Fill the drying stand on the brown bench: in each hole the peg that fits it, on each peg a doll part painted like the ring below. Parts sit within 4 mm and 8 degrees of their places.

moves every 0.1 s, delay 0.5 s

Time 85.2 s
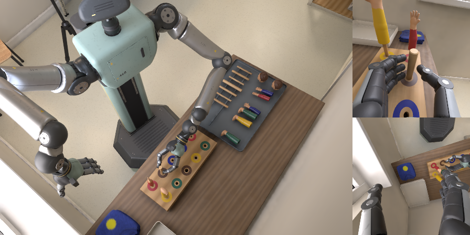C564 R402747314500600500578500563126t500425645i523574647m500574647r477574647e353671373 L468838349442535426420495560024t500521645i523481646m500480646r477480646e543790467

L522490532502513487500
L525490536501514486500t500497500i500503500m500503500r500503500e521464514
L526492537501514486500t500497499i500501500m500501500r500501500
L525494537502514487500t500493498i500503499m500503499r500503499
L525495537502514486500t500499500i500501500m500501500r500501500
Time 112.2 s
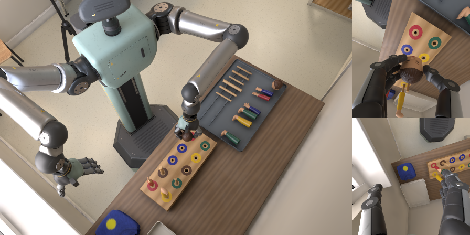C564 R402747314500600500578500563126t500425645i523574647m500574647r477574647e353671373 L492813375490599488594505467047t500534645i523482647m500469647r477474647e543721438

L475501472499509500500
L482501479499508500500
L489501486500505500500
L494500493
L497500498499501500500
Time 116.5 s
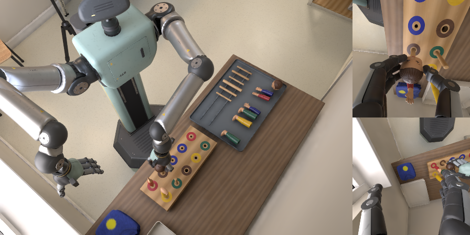C564 R402747314500600500578500563126t500425645i523574647m500574647r477574647e353671373 L466822348486599492579506439047t500534645i523483647m500469647r477475647e514727413

hold
hold
Lt500486497m500506499
Lt500493499i500503499m500503500r500505499
Lt500501500i500499500m500500501r500500501
Lm500499500r500499500
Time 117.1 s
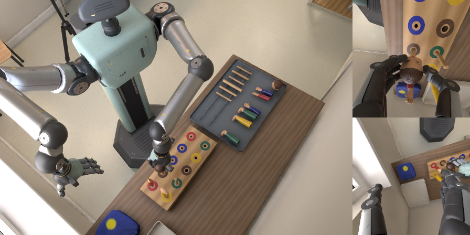C564 R402747314500600500578500563126t500425645i523574647m500574647r477574647e353671373 L466822347486599492579506439047t500534645i523483646m500469647r477475647e513727413

Lt500501500i500499500
Li500499500m500499499r500499499
Lt500501500i500498500m500498500r500499500
Lt500505500i500493500m500494500r500494500
Lt500510500i500485500m500492500r500487500
Li500483500m500493500
Lt500505500i500484500m500496500r500492500
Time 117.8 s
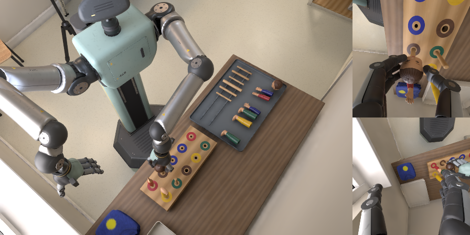C564 R402747314500600500578500563126t500425645i523574647m500574647r477574647e353671373 L466822347486599492579506439051t500536645i523482647m500467647r477473647e513727413

L500499502t500501500m500499500
Li500494500
L502497503500499500500t500499500i500497500m500499500r500499500
L504492506500498500500i500498500
L508486510500495500500
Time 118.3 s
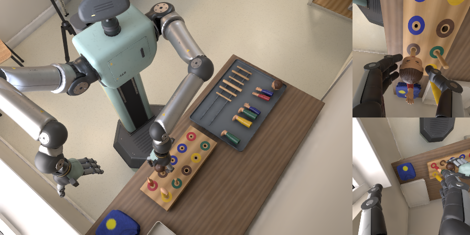C564 R402747314500600500578500563126t500425645i523574647m500574647r477574647e353671373 L466822347486599492579506439067t500544645i523466647m500460647r477461647e513727413

L514481515500489500500
L523480520501485500500r500499500
L531482523501483500500i500501500r500501500
L537487525501482500500t500496500i500504500m500504500r500504500
L540494525501482500500t500493500i500507500m500507500r500507500
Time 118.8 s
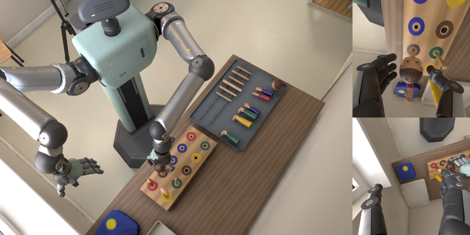C564 R402748314500600500578500563126t500425645i523574647m500574647r477574647e353671373 L467819349487599491582506443067t500543645i523460647m500459647r477460647e516726415

L541500525501482500500t500490500i500510500m500511500r500510500
L540504524501482500500t500489500i500505500m500510500r500505500e526502527
L539508523501481500500t500495500i500505500m500505500r500505500
L540511522501481500500t500495500i500505500m500504500r500504500
L540513521501482500500i500502500m500502500r500503500
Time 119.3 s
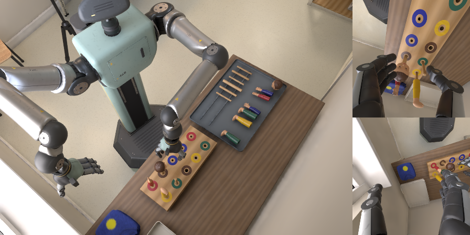C564 R402747314500600500578500563126t500425645i523574647m500574647r477574647e353671373 L483812359490599489594506468064t500542645i523461647m500460647r477461647e533723427

L540515521501482500500t500493498i500504499m500504499r500504499
L538517521501482500500t500499500i500501500m500501500r500501500
L538519521500482499500t500495499i500503499m500503499r500503499
L537519519500482499500t500501500i500501500m500499500r500500501e512508522
L537520519501481500500r500501500
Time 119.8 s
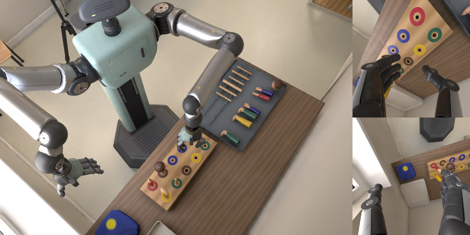C564 R402747314500600500578500563126t500425645i523574647m500574647r477574647e353671373 L508817371494599487600507506043t500532645i523471647m500471647r477470647e547726442

L537521519501482500500r500499500
L537523519501482500500t500501501
L535523519500482500500
L535524518500481499500i500499500
L532523517501483500500
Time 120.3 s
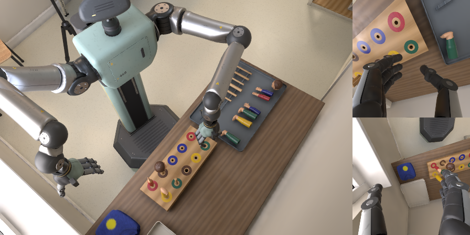C564 R402747314500600500578500563126t500425645i523574647m500574647r477574647e353671373 L527826380498599487593506536038t500528644i523473646m500473646r477472647e555732454

L528521514500485500500
L522518512500487499500
L514513509500490499500
L508507505500495500500
L504503503500498500500
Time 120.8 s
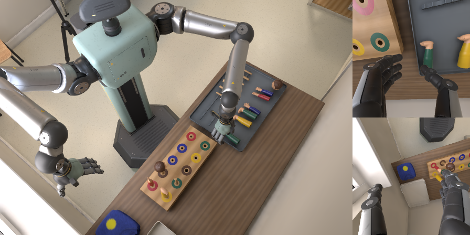C564 R402747315500600500578500563126t500425645i523574647m500574647r477574647e353671373 L549841389502599489573506568040t500530645i523472646m500472646r477472646e559740464

L502501502
hold
hold
hold
hold
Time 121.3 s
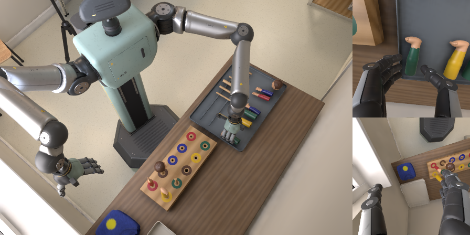C564 R402747315500600500578500563126t500425645i523574647m500574647r477574647e353671373 L556847393504599490562505578040t500530645i523472646m500472646r477472646e560744467

hold
L499499500
hold
L499499500
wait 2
L502503498500502500500e498498493
L503506495499505499500
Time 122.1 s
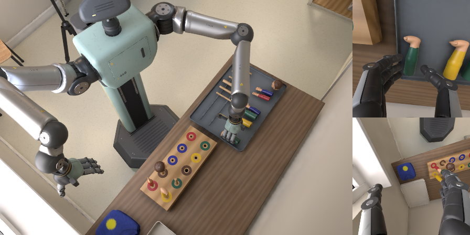C564 R402747314500600500578500563126t500425645i523574647m500574647r477574647e353671373 L557847393504599490562505578040t500530645i523472646m500472646r477472646e560744467

L503508496499506499500
L502510498500505500500
L501512499
L499514500
L499512501
L500507501
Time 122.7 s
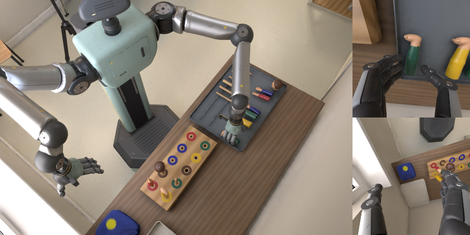C564 R402747315500600500578500563126t500425645i523574647m500574647r477574647e352671373 L557849391505599489566505575040t500530645i523472646m500472646r477472646e559745465

Li500499501m500499501
L499503501
Li500498501m500498501r500499501
Lt500496500i500502501m500502501r500502501
Lt500494500i500504501m500504501r500503501
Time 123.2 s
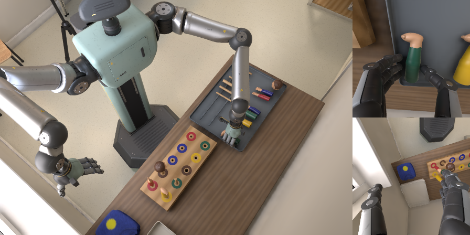C564 R402747315500600500578500563126t500425645i523574647m500574647r477574647e352671373 L558855390504599489568505573039t500530645i523473646m500473646r477472646e559748463

Li500504500m500504500r500504500
Lt500494500i500505500m500505500r500504500
Lt500494500i500505500m500505500r500504500
Lt500499499i500505500m500501500r500499500
Lt500498499i500501500m500501500r500500501
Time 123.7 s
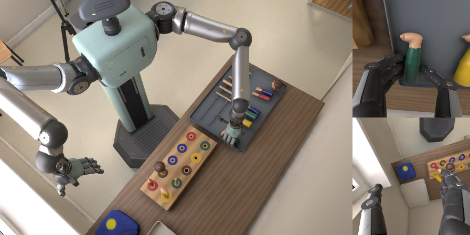C564 R402747315500600500578500563126t500425645i523574647m500574647r477574647e353671373 L558856391504599489568505573034t500528645i523476647m500476647r477475646e559748463

Lt500493498i500502499m500503499r500503500
Lt500487496i500504498m500506498r500506499
Lt500483494i500507497m500508497r500507497
L500498501t500484495
L500494501i500507498m500508498r500507498
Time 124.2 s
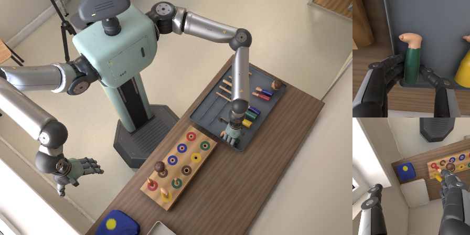C564 R402747314500600500578500563126t500425645i523574647m500574647r477574647e352671373 L558856390504599489568505573029t500525645i523480647m500479647r477478647e558748463

L500489501
L499485501r500508498
L499487501
L500492501
hold
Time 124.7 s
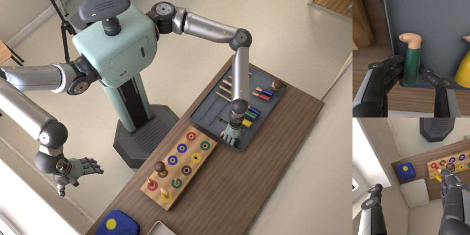C564 R402747314500600500578500563126t500425645i523574647m500574647r477574647e352671373 L558856390504599489568505573026t500523645i523480646m500479646r477478646e559748463

hold
hold
L496493498499497504500
L491487494499494509500
L487483490499491513500
